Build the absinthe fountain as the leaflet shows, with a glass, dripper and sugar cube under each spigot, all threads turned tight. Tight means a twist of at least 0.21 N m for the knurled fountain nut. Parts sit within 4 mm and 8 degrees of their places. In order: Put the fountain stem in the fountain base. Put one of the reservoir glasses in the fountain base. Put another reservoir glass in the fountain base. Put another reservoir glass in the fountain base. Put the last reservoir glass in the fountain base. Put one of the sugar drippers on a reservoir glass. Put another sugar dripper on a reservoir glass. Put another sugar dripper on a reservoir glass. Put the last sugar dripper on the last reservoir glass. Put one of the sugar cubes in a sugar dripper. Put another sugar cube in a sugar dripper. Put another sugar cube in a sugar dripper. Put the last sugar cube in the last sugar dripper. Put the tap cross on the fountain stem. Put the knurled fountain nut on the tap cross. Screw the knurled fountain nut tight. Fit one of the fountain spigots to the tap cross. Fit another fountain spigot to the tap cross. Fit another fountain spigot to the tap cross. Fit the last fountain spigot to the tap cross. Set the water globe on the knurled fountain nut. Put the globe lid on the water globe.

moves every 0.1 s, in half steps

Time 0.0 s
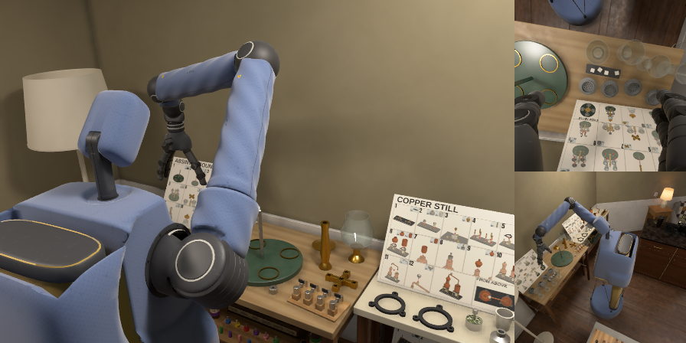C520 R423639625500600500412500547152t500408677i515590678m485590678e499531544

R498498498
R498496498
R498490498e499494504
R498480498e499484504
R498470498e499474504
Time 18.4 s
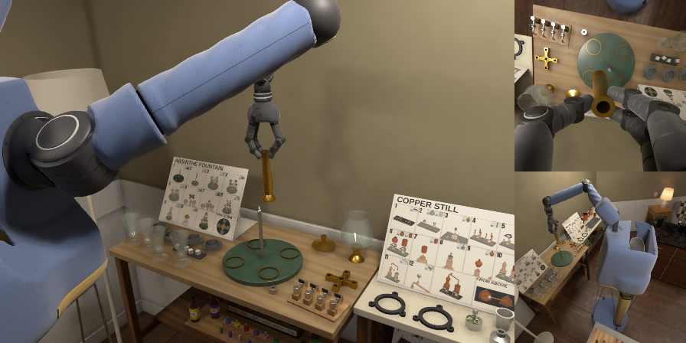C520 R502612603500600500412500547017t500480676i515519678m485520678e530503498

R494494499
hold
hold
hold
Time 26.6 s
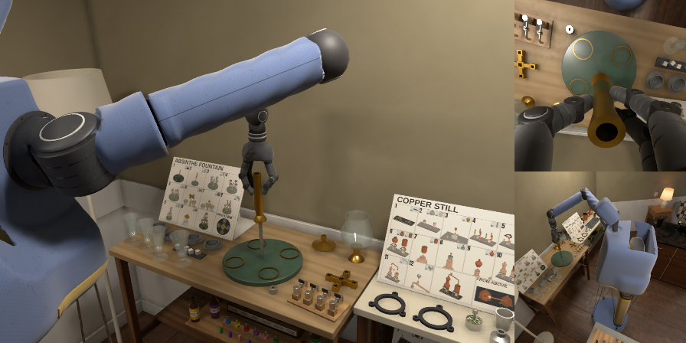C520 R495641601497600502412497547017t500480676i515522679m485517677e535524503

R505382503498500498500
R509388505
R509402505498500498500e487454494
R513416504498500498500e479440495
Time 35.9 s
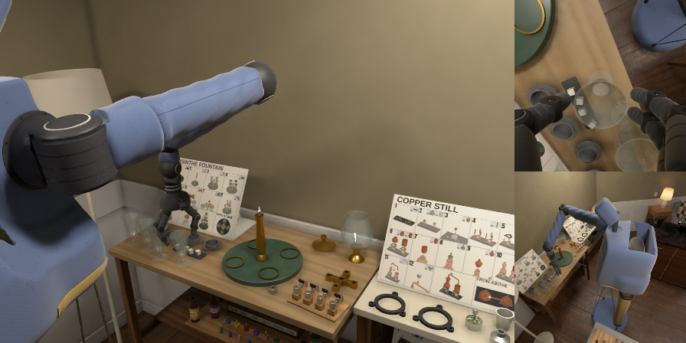C520 R418689608500600500412500453084t500446677i515553678m485552678e496546559

hold
hold
hold
Rt500504500i500496500m500496500
Rt500505500m500495500
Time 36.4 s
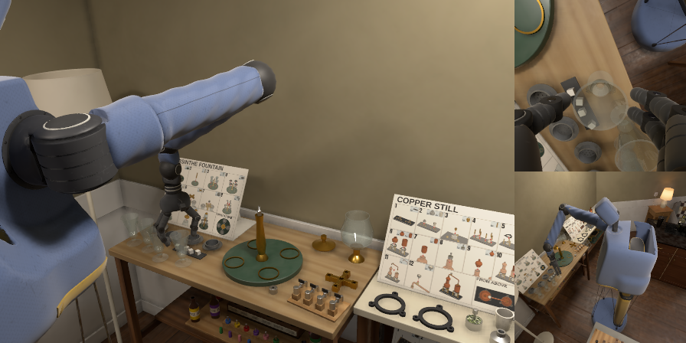C520 R418690607500600500412500453081t500448677i515551678m485551678e496545559

Ri500495500m500495500
Rt500505500i500495500m500495500
Rt500505500i500495500m500495500
Rt500505500i500495500m500495500
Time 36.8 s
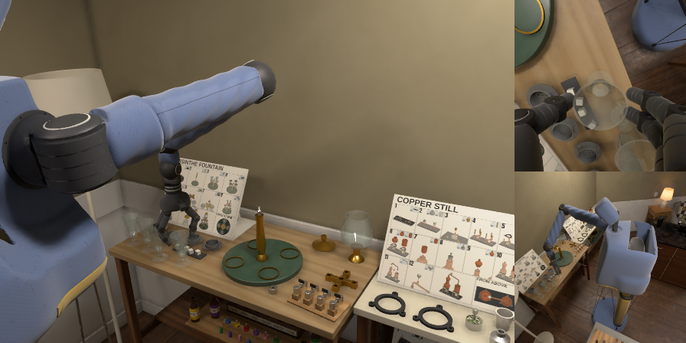C520 R418690607500600500412500453071t500453677i515546679m485546678e496545559

Rt500505500i500495500m500495500
Rt500505500i500495500m500495500
Rt500501500i500495500m500495500
Rt500499500i500494500m500495500
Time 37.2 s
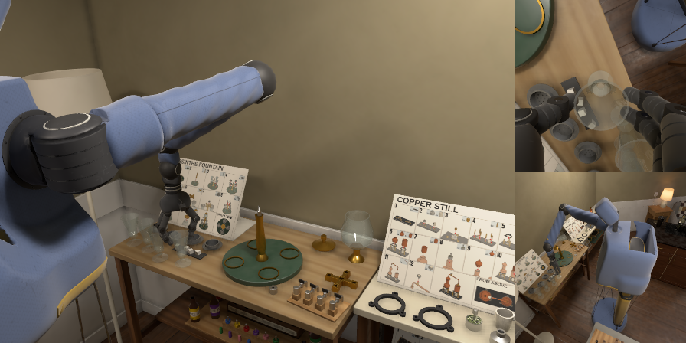C520 R418690608500600500412500453062t500456677i515541679m485541678e496545559

Ri500494500m500501500
Rt500506499i500498499m500498500
Rt500512498i500496499m500495499
Rt500516497i500493498m500491498
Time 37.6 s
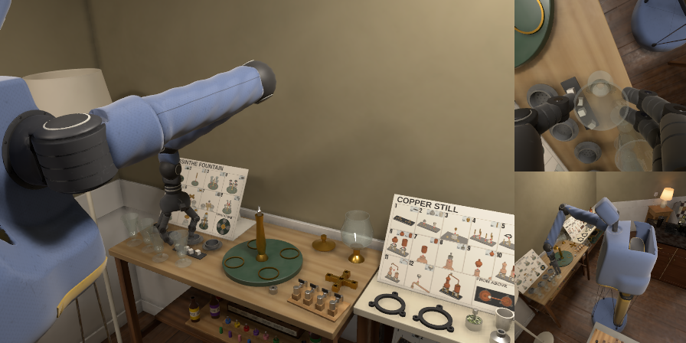C520 R418690607500600500412500453060t500457677i515540678m485540678e496545559

Ri500491498
Ri500489498m500490498
R498492500
R506474499500494500500i500490498
R518454499500488500500
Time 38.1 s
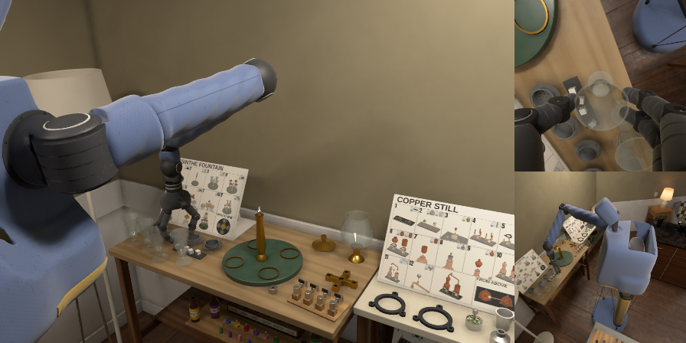C520 R419687608500600500413500451058t500459676i515540678m485540678e497544558

R552446506500482500500
R583448515500480500500e543454454
R603458522
R608468531500496500500
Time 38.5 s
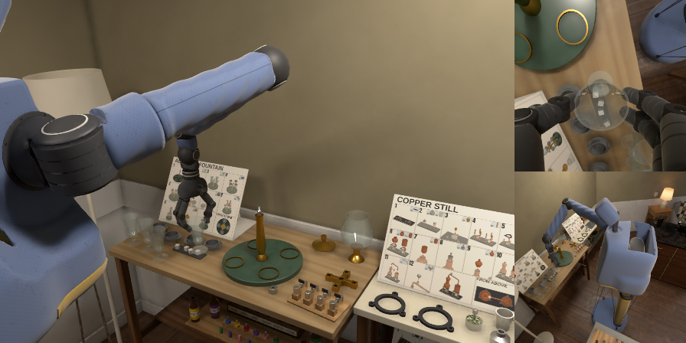C520 R438677611500600500419500442058t500459676i515539678m485540678e505535549

R613476536
R613482532500502498500e533490464
R612486530e529492467
R612486530e529496467
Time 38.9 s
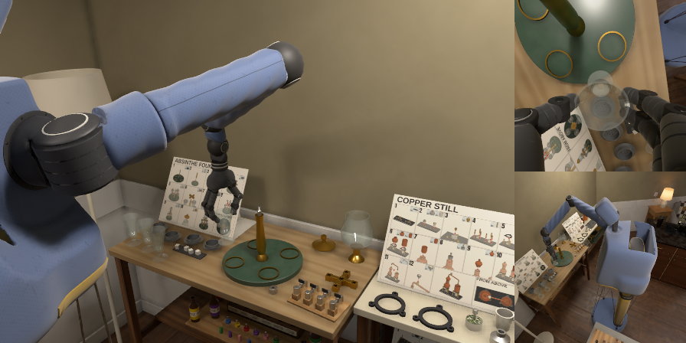C520 R463674619500600500418500442058t500459676i515539678m485540678e514532540

R614490526e529512469
R616492526500498498500e533532468
R615496522500496500500
R615496520502496500500
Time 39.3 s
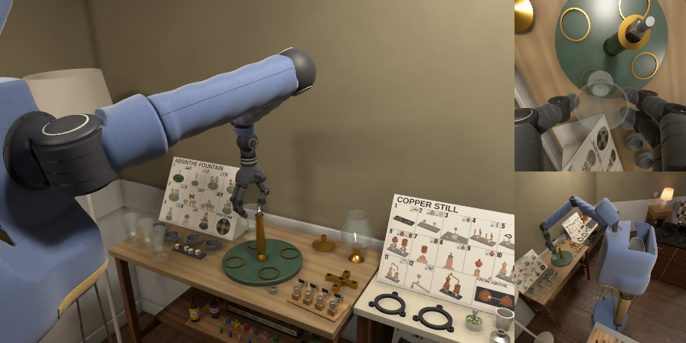C520 R489673624499600500420499441058t500459676i515539678m485540678e521536532

R615496511502494498500e526532473
R615498495502492498500
R602504467500490498500
R584504444500490498500
